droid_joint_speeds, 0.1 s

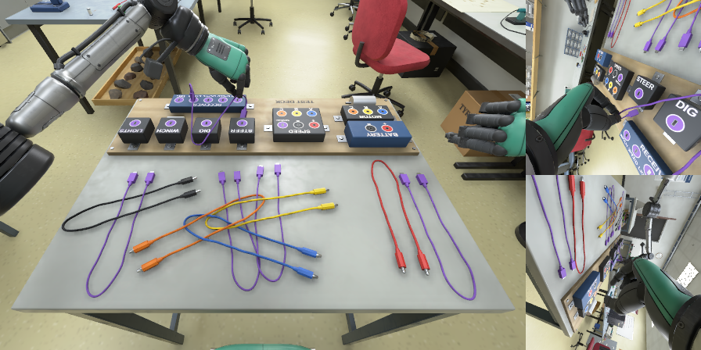R joints 126 104 -115 113 139 -54 -133, 476 -345 132, 80 21 -56, -26 97 0, 12, tips 15 27 124, 15 66 125, 7 43 74, -10 40 66, -21 39 60. L joints 84 22 -56 59 94 -75 -87, 668 59 95, 42 -12 -90, 29 96 1, 0, tips 16 -41 125, 18 -51 125, 7 -45 63, -10 -42 56, -22 -41 51. Torso joints 198. Base. Head 0 40. Camera 162 0 400, 64 0 -77, 0 -100 0

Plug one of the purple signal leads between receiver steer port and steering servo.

[0.00, 0.00, 0.00, 0.00, 0.00, 0.00, 0.00, 0.87, 0.000, 0.000, 0.000, 0.000, 0.000, 0.000, 0.000, 0.000, 0.000, 0.000, 0.000, 0.000, 0.000, 0.000, 0.000, 0.16, -0.04, 0.05, -0.02, 0.00, -0.13, 0.11, 1.00, 0.000, 0.000, 0.000, 0.000, 0.000, 0.000, 0.000, 0.000, 0.000, 0.000, 0.000, 0.000, 0.000, 0.000, 0.000, 0.000, 0.000, 0.000, 0.00, 0.00, 0.00]
